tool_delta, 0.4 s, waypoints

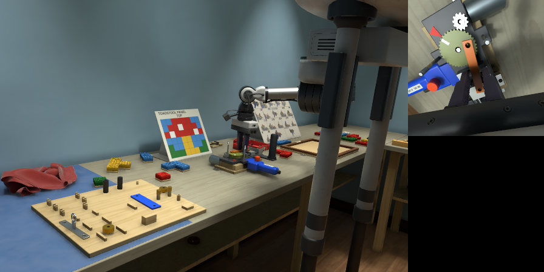R 180 322 1347, 0 100 0, -57 0 82, 22. Base. Camera 397, 1 20 98, 100 -7 0

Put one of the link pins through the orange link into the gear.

R501499478500500500499 B500500500
